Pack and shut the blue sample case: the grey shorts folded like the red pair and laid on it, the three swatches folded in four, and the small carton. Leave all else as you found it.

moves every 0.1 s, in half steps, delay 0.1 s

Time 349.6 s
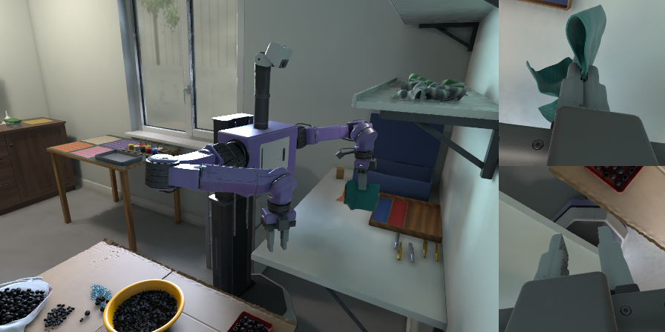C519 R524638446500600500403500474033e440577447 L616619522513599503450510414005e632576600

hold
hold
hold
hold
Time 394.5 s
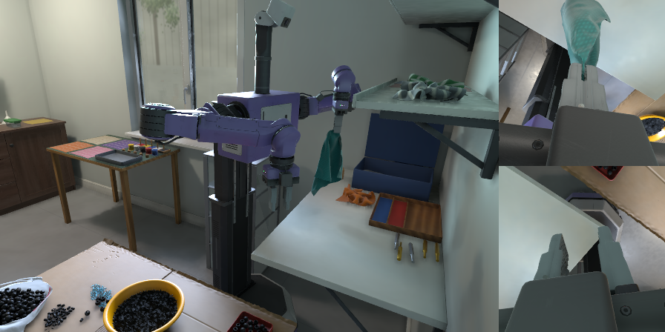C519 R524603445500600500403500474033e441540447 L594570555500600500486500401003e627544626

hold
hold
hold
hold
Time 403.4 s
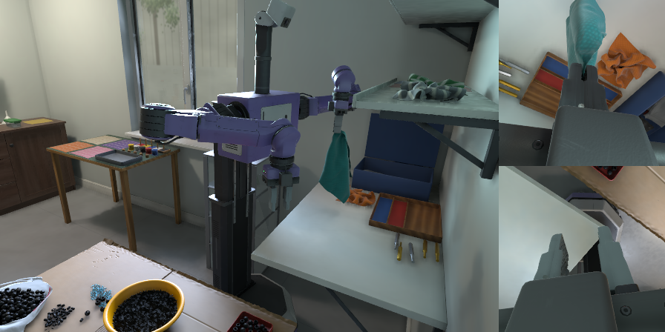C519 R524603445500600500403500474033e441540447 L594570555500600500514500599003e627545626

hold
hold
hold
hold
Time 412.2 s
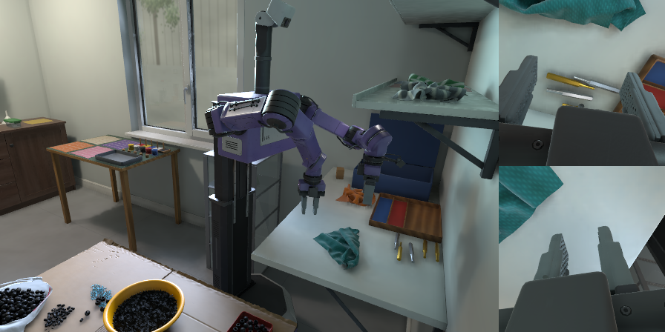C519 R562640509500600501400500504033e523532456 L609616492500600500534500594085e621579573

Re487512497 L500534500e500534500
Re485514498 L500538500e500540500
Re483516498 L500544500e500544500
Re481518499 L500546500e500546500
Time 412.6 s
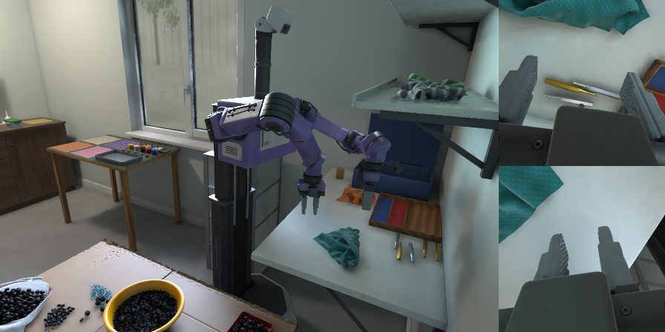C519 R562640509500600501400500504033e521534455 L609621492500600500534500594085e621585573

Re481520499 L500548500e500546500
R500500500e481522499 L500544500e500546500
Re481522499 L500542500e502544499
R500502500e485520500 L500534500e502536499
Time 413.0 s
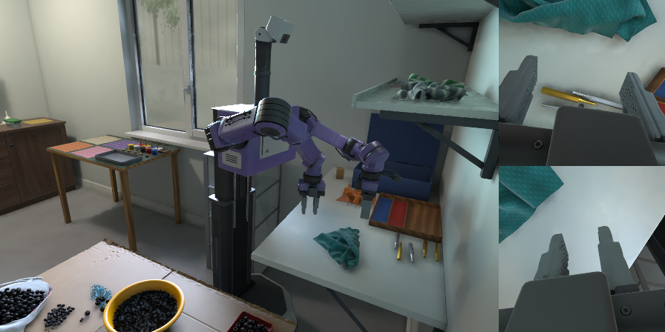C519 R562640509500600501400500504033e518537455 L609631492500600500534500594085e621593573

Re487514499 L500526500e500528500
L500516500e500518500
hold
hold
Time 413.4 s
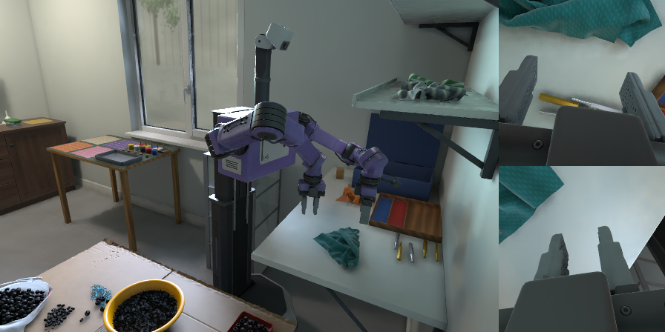C519 R562640509500600501400500504033e515540455 L609635492500600500534500594085e621599573

hold
L500502500
hold
hold
R499502498498486501500 L506510529498498501483
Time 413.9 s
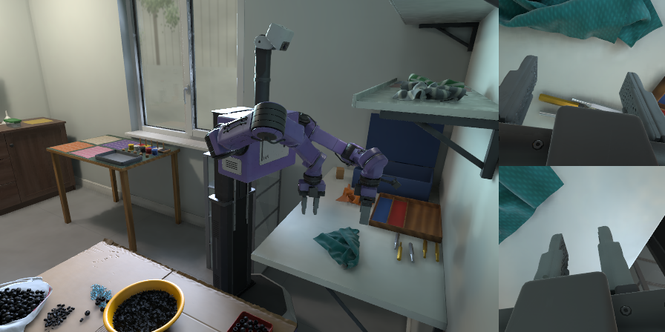C519 R562640509500600501400500504033e515540455 L609635492500600500534500594085e621599573

R500502494498470499500 L515520560496496501466
R500502492498458499500e494516487 L523528585496494501500e520524594
R500500494500456500500e491520484 L525528589494494502483e515526598
R500502492500456500500 L523530585496494501500e508522597
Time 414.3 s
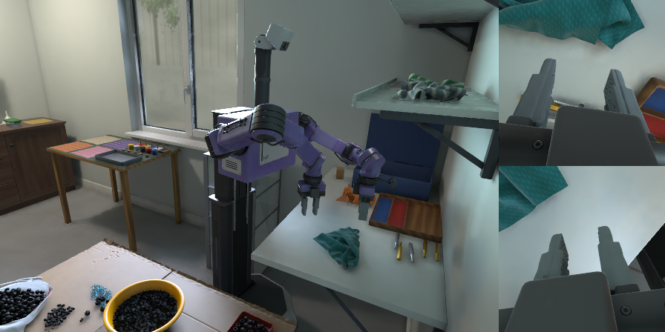C519 R562641508500600500401500486033e515541454 L611639502499600497532503595038e623601582

R499502490500458500500 L522528579496494501500e505516592
R499502490500458500500 L515520554
R500502492500458500500
R502502491500456500500e492520486 L502502506
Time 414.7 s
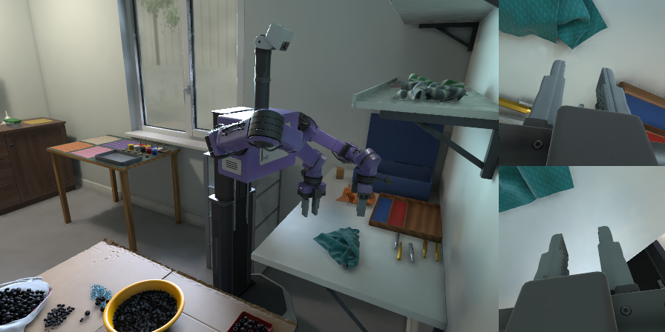C519 R562641506500600500407500464033e513545451 L614643514499600495529505595034e624605598

R501502489500456500500e492520486
R499502490500456500500e492520488
R500502492500456500500e490514488
R500502492500456500500e491516490
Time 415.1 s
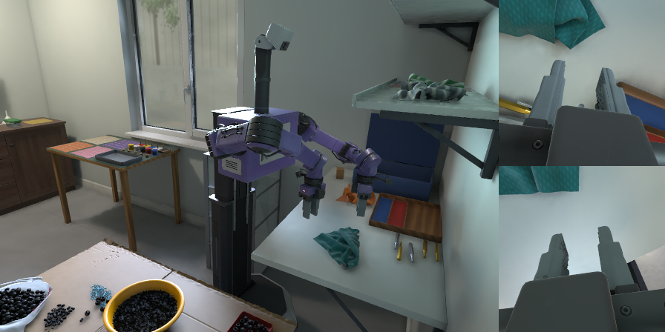C519 R562641505500600500420500440033e512548449 L615643514499600495529505595034e624604599

R500502492500458500500e491516490
R500502492500458500500e493516491
R500502492500456500500e490516488 L500500500
R500502492500456500500e493516491
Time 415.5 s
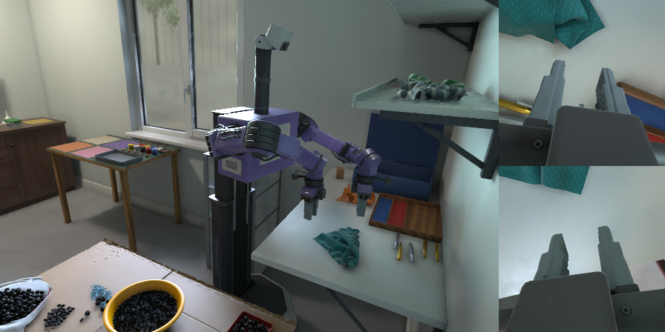C519 R562641503500600500441500419033e510551447 L615643514499600495529505595034e624604599

R500502492500456500500e491516490
R502500491499458498500e492514492
R500502492500458500500e492516492
R499502490500458500500e489516491
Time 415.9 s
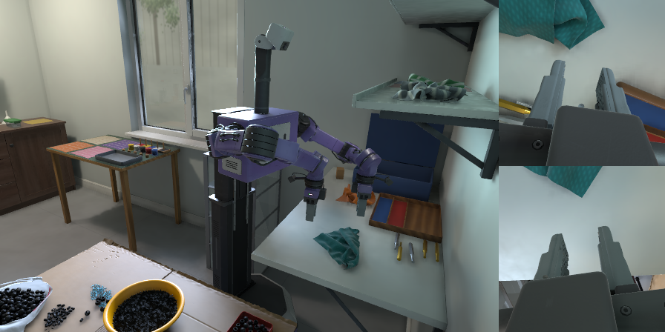C519 R562642502500600500465500406033e509554446 L615643515499600495529505595034e624604599

R499502490500456500500e492514494
R500502492500456500500e492514492
R500502492500456500500e495514495
R500502492500458500500e495516495
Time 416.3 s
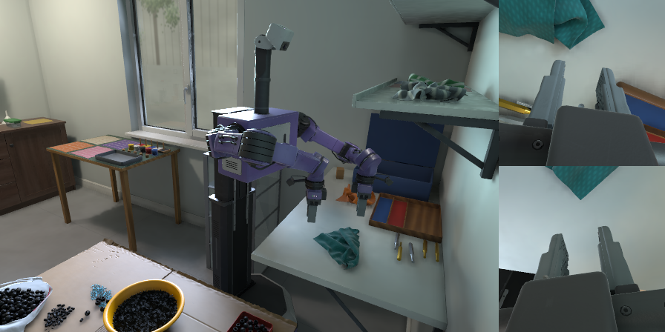C519 R562642500500600500491500400033e507556444 L615643514499600495529505595034e624604599

R502502491500458500500e495514495
R500500492500458500500e492514494
R499500490500456500500e490514492
R500502492499456498500e493514496
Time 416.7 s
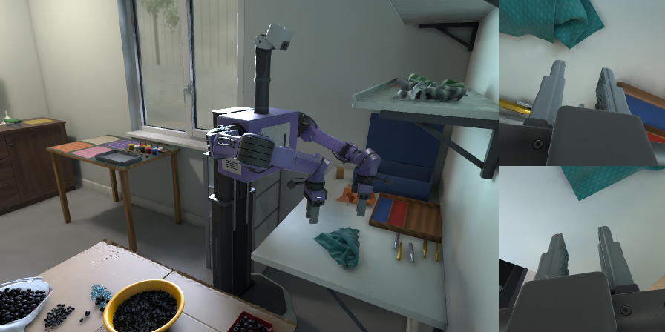C519 R562642498500600500518500402033e506559443 L615643514499600495529505595034e624604599

R500502492499456498500e493512496
R500502492500456500500e495514497
R499500490500458500500e490512494
R500502492500458500500e495514497
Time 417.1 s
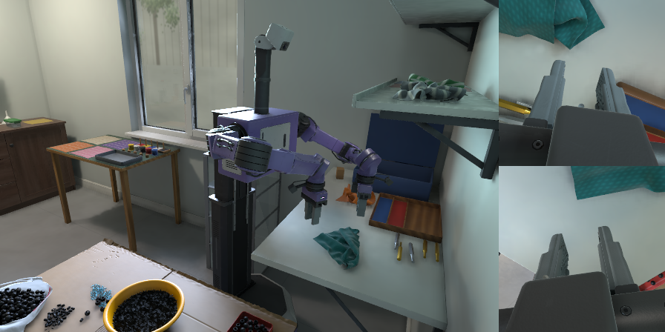C519 R562643497500600500541500409033e504561442 L615643514499600495529505595034e624604599

R502502491500458500500e495514497
R502502491500456500500e495514497
R499502490500456500500e490516494
R500502492500456500500
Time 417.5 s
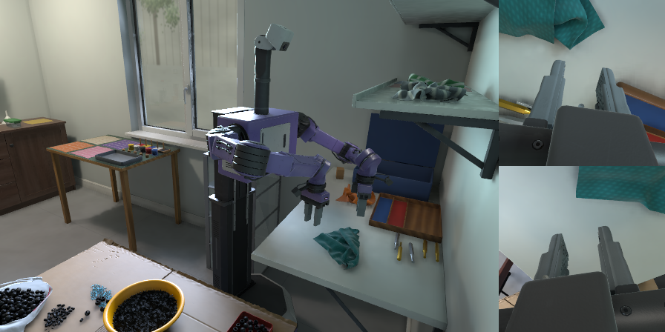C519 R563643495500600501566501425033e503564441 L615643515499600495529505595034e624605599

R500502492500458500500
R500502492500458500500
R500502492500458500500
R500500492499456498500
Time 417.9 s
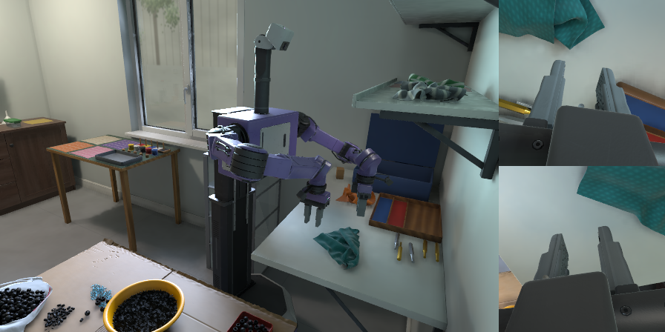C519 R563643494500600500581501442033e502566441 L615643515499600495529505595034e624604599

R500500492499458498500e491514496
R498500494500472500500
R499502496500486500500
hold
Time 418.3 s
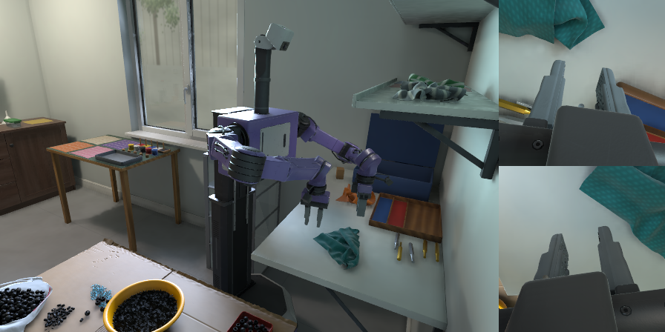C519 R562643492500600500594500465033e500568440 L615643514499600495529505595034e624604599

hold
hold
R510522514499500496500 L490524515496502501500
R520548526496500493500 L479550531492502502497
R529568536495500491500e544542515 L471570543489502505500e475536569
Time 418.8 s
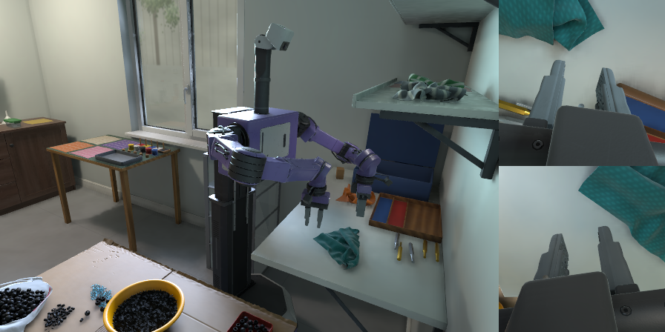C519 R563646493501600500594499465033e500568440 L614645516499600494530506595034e624605600

R529570536495500491500e540546518 L472572543489502505500e479526566
R519566524498500492500e527546513 L481568528e486512545
R509562510e515540510 L488562510
R502544501 L494544493
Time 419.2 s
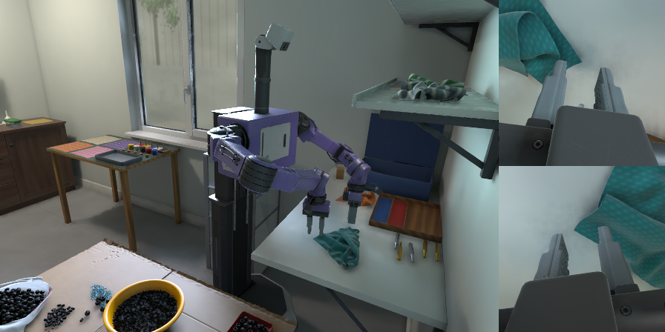C519 R568658499506600498594494466033e508576443 L610658522496599488531512594031e621610611

R499528498 L495528489
R500514500 L497514488
R500510500500500500493 L495510489500500500494
R504508499499500498500 L495508489496500501500
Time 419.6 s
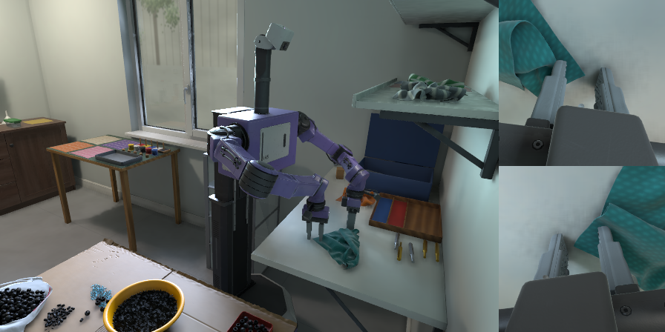C519 R568663499506600498594493466033e508579444 L609662521497599489531512594032e620611610

R507508496499500496493 L496508487494500502493
R511508495498500494500 L496508485492500502500
R513508494498500494492 L498508486492500502491
R517508493498500494500 L497508482491500505500
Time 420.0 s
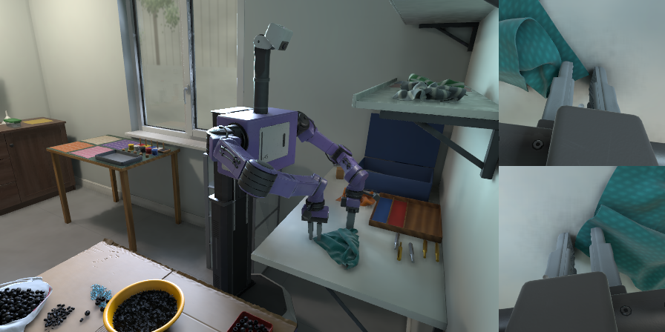C519 R568663499509600497593491466011e509579444 L608663519496599486531514594010e619612610

R515508494498502494494 L500506484491500505494
R518508491498502494494 L499506482491500505495
R512508492499500496495 L500506485492500502495
R509508493
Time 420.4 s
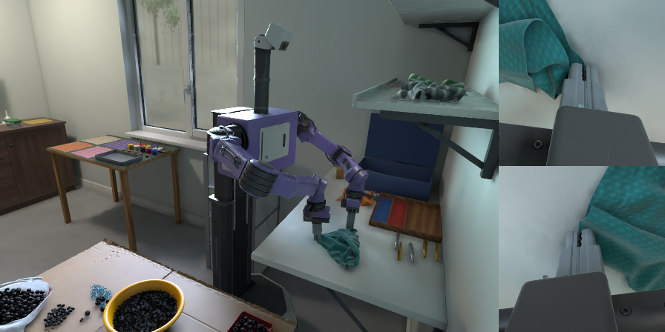C519 R570663498512599496593487465003e509579444 L607663517494598482531519593003e619612610

R505506495499500498500 L500506492
hold
hold
hold
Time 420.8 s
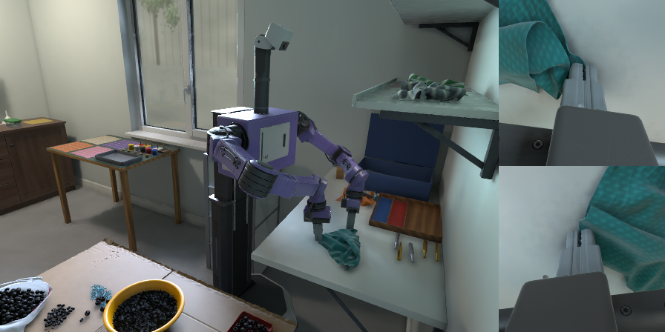C519 R571663498513599496593486466002e508579444 L607663517494598481531520593001e619612610

hold
hold
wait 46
R493482498495504505500 L504482501504502493500
R485458498492508508500e511468501 L509458502508506485500e512486482
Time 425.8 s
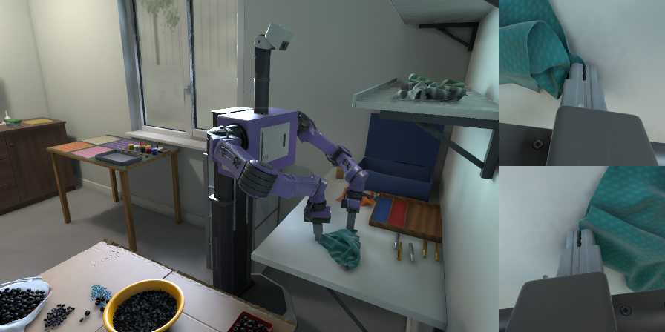C519 R571663498513599496593486466002e508579444 L607663516494598480531521593001e619612610

R477436500489512511500e516452504 L513434503511508478500e520476474
R474430503489514511500e514446505 L511426501511510478500e521474469
R470428504489518507500e509442504 L506428490506516484500e520472467
R470430504493522504500e501440502 L502430477500522492500e515476465
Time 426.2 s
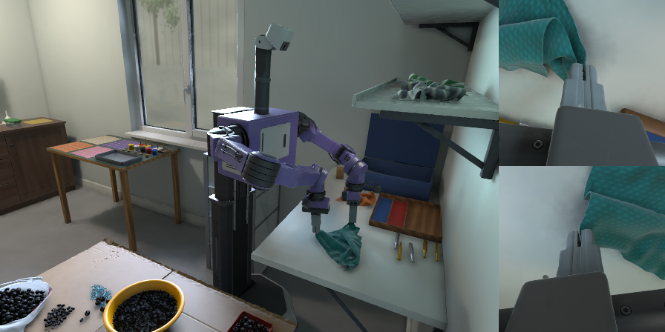C519 R567652498507599489591489460002e510573444 L609652516504599486537511592002e621609607

R469432502494526502500e494442502 L501434466497526497500e511480466
R469434502494528502500e492442502 L498434463496526499500e511480464
R469434502494528500500 L498434463496528499500e511480464
R468434505494528500500 L498432463494528500500e511476464
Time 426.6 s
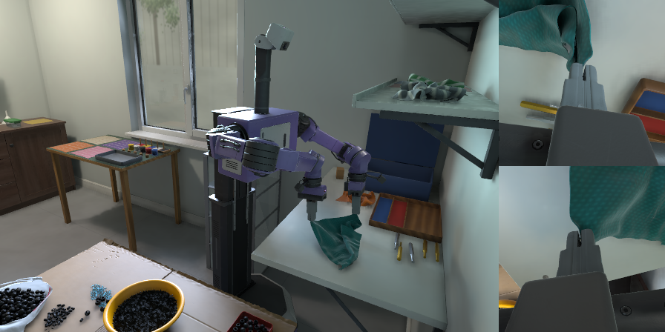C519 R562640498504599484584488447002e510562444 L609640511505599484551512585002e624605600

R468434505494526500500 L498432463493528498500e509478464
R468434503496526499500 L496434462493526498500e506478461
R468438496496528499500 L486440450494528500500e502482448
R468444488494528502500 L477444438494528500500e496482435
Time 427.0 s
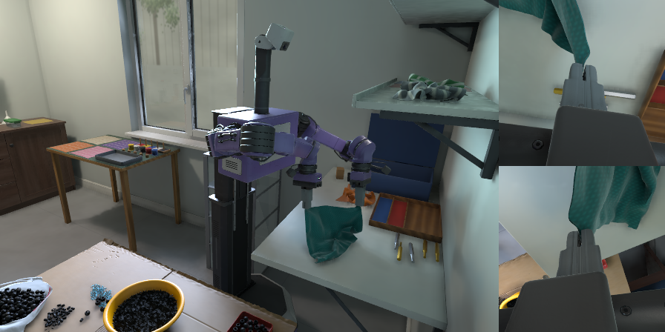C519 R556628499503598480574485434002e507551445 L609628504502598480565514575002e626601594

R467448484494528502500 L470446427494530502500e491484424
R466448482494528502500 L465446427494530500500e487482423
R466448482494528502500 L465448427494530500500e483480424
R466448482494530502500 L466446429494530500500e479478425
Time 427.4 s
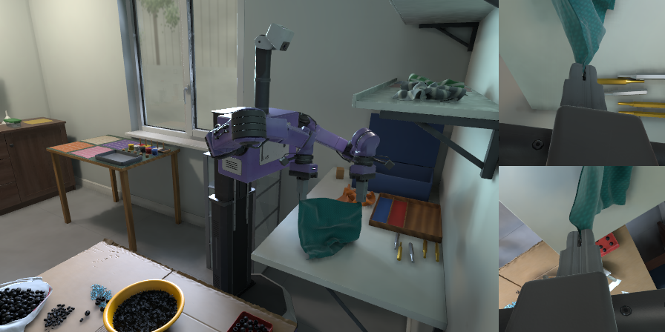C519 R551619496499597477561482423002e501543446 L604618492498597476577517561002e625598581

R466448482494528502500 L465448427494528502500e475478426
R466450480494528502500 L465448427492528502500e471478425
R468456474495526504500 L459456420492528502500e465480425
R468464465493526506500 L456462415492526502500e456482423
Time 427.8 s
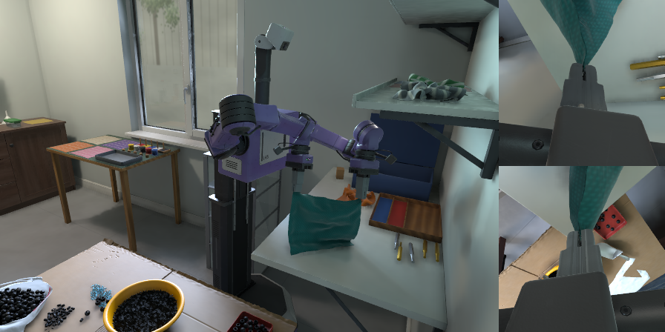C519 R545609493494596474547480414002e493535448 L598609479493596474587519546002e621593568

R468468459493524506500 L450470410492524502500e449480421
R467470455493524504500 L448470409492524502500e448470425
R467470455493522504500 L448470409490524503500e449458429
R468472459493522504500 L449470414490524503500e448460438
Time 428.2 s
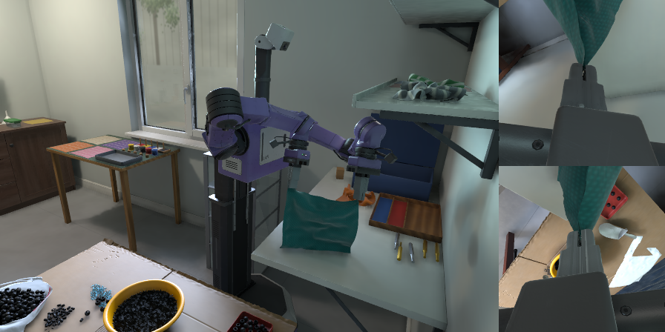C519 R539604485487595472535478409002e485531449 L589603463487595472593522531002e612589553

R478480473 L465480441
L484492471496508501500
hold
R502500501
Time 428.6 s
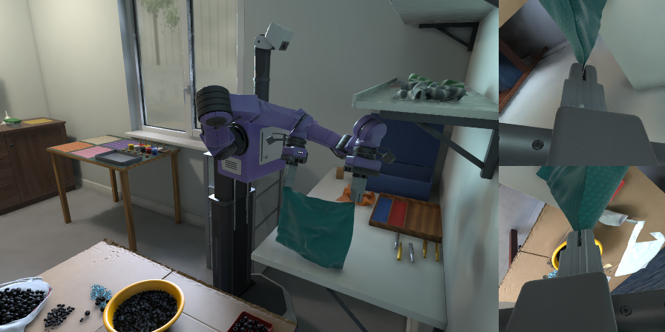C519 R535600481484594471528476407002e478530449 L583600453483594471595523522002e605583545

hold
R500500500500502500500
hold
hold
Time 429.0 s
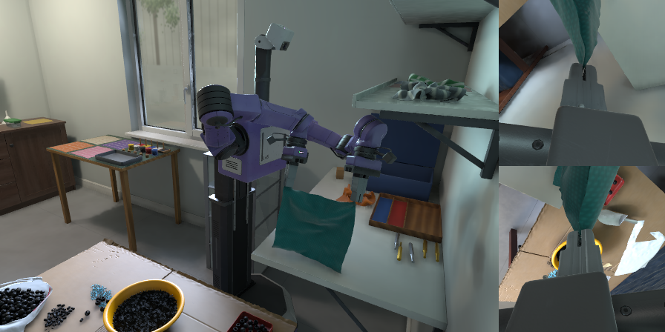C519 R535600481483594471527476407002e478530449 L584600453483594470595524522002e605583545

hold
hold
hold
hold
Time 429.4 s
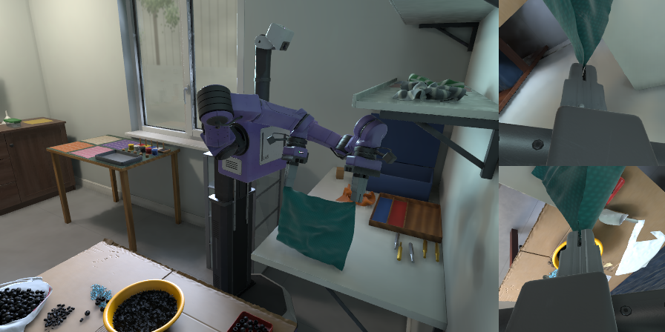C519 R535600481483594471527476407002e478529449 L584600453483594470595524522002e605583545

hold
hold
hold
hold
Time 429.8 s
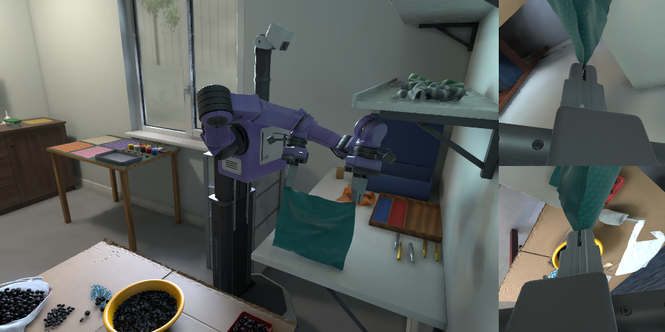C519 R535600481483594471527476407002e478529449 L584600453483594470595524522002e605583545

hold
hold
hold
hold
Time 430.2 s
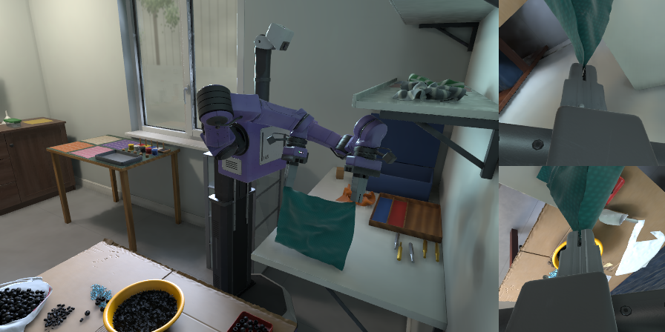C519 R535600481483594471527476407002e478529449 L584600453483594470595524522002e605583545

hold
hold
hold
hold
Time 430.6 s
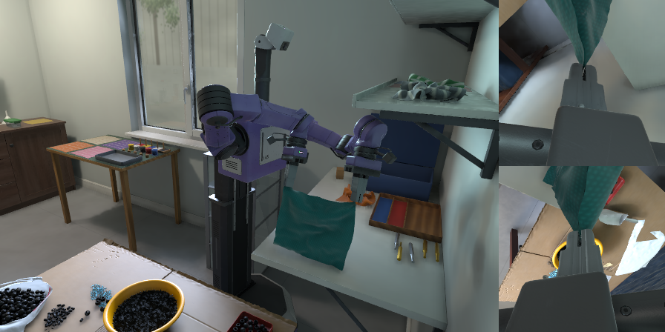C519 R535600481483594471527476407002e478529449 L584600453483594470595524522002e605583545

hold
hold
hold
hold
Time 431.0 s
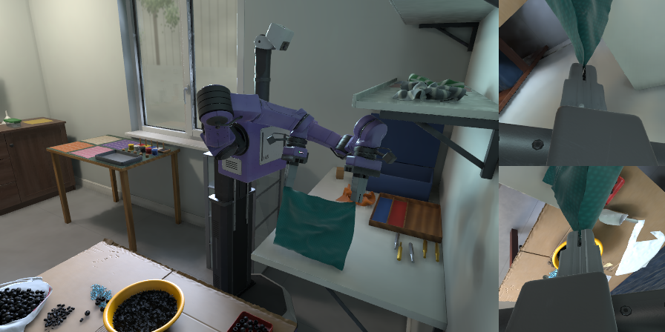C519 R535600481483594471527476407002e478529449 L584600453483594470595524522002e605583545

hold
hold
R509516518502502499500 L511516518500498500500
R520534536501504498500 L522532535502496501500
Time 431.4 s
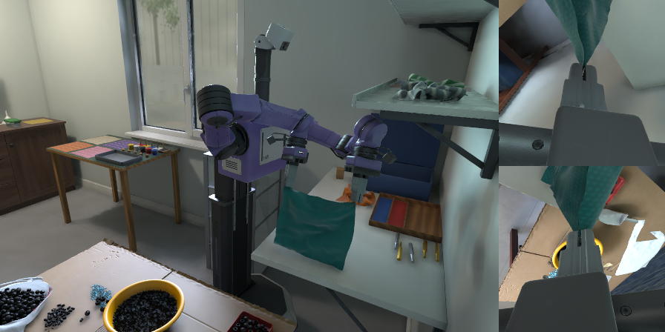C519 R535600481483594471527476407002e478529449 L584600453483594470595524522002e605583545

R530546550501504498500 L533546551504494501500
R536548554501504496500 L536548554504496501500e534540547
R534548555503506495500 L534550555504496501500e530542548
R529548554505506495500e574514511 L529550552506496498500e528540548
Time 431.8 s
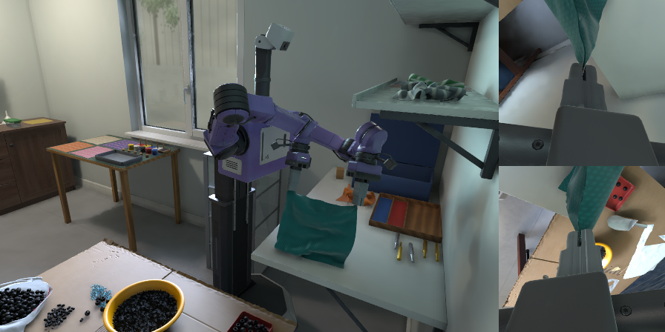C519 R541608489483594472524476406002e489528451 L589608462484594471594524525002e611589552

R528550555505508495500e572518511 L529550552506492498500e526534549
R532550555507508494500 L531550554508490498500e526530551
R532552557506510492500 L534550557508490500500e525528551
R534550557506510492500 L535550559510490499500e523524552
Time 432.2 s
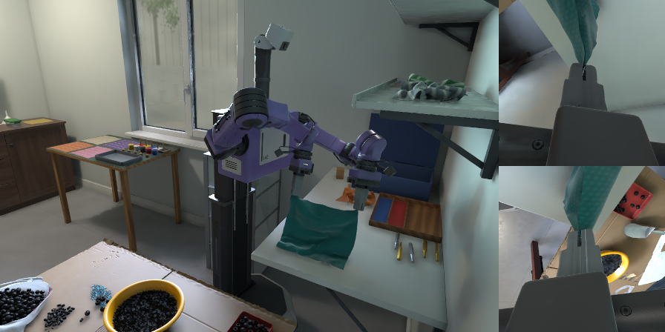C519 R546617499485596475519478404002e502531454 L594617471486595474593522531002e616596561

R532550557506512492500 L534552557510490499500e519524553
R532550557506512492500 L532552557510488499500e517524553
R532550557508516492500 L534550557512486497500
R535550559509518489500 L537550558513482496500
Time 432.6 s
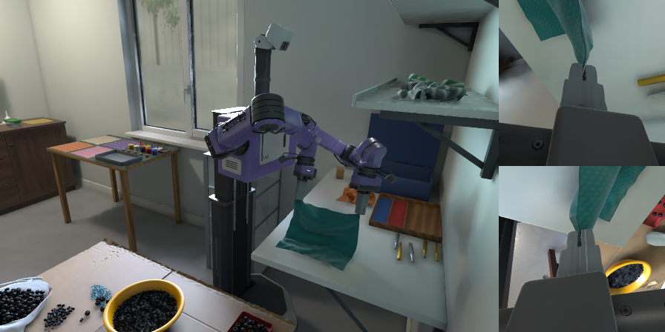C519 R552626509488597479511480403002e514535458 L600626481488597478590520538002e619600570

R535548561513522486500 L537550558517480495500
R532546557513522486500e542532517 L534546557515480496500e513506540
R523532539 L523532539512486497500e507506527
L512514520e501506512
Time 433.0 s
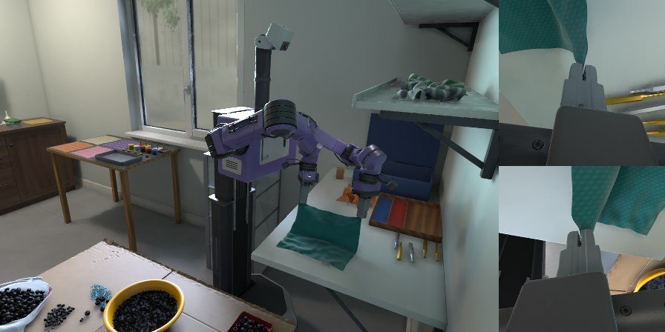C519 R557635520492599487498486401002e524539463 L606635492492599486586514550002e622601578

hold
hold
hold
hold
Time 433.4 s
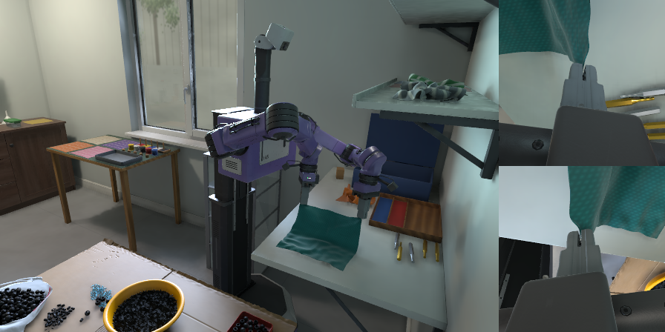C519 R558636521493599488497488401002e525541463 L607636493493599488585512552002e622602580

hold
R490500486502512499500 L490500486504488501500
R480500472506524498500 L478500473506476500500
R470502459507532496500 L465502458506468500500
